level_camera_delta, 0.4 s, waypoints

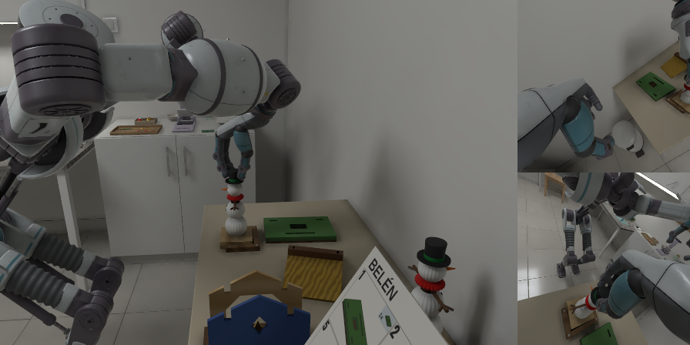R -62 322 930, 0 100 -2, -76 1 65, 20, tips 21 38 153, 34 79 154, 9 78 154. L -124 200 1230, 0 100 1, -100 0 -1, 41, tips 22 -16 147, 22 -101 148, 8 -54 93. Base. Camera 522, 0 33 94, 100 1 0

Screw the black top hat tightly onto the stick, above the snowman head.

R499501499501599498486t502516495i498491497m500493497 L500500500500500500499t500500500i500500500m500500500 B500500500
